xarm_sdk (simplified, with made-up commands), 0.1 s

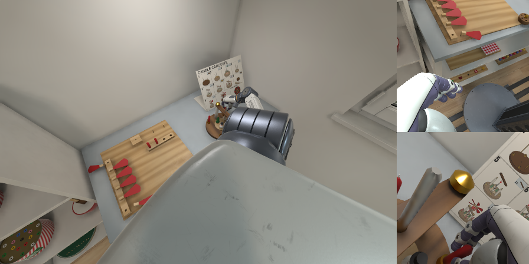R 282 -735 842, 8 0 -100, 98 -19 8, 7, tips 14 35 124, 24 55 126, 6 58 125, -10 42 60, -21 40 55. L 151 333 1006, -57 -37 -74, -79 49 37, 96, tips 15 12 123, 21 -106 124, 4 -106 125, -13 -107 122, -28 -104 102. Base. Head -58 55. Camera 88 -61 1521, 30 -49 -82, -85 -53 0
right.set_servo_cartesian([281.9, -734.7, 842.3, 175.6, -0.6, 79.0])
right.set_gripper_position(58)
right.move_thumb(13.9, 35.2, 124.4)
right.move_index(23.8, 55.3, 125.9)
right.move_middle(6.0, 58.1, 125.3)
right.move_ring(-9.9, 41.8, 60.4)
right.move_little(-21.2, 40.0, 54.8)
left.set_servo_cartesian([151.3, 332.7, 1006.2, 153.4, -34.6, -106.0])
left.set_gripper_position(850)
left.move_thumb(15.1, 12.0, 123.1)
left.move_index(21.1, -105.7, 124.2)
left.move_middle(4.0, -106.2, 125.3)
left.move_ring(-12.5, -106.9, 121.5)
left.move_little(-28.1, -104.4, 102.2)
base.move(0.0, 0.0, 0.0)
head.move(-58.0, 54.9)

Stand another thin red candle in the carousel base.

right.set_servo_cartesian([282.0, -734.9, 839.9, 175.6, -0.6, 79.0])
right.set_gripper_position(0)
right.move_thumb(15.1, 40.3, 123.1)
right.move_index(23.3, 51.4, 124.4)
right.move_middle(5.9, 56.6, 124.8)
right.move_ring(-10.2, 42.0, 59.6)
right.move_little(-20.7, 40.0, 54.9)
left.set_servo_cartesian([151.4, 332.6, 1006.2, 153.4, -34.6, -106.0])
base.move(-0.1, -0.2, 0.0)
head.move(-57.9, 54.9)
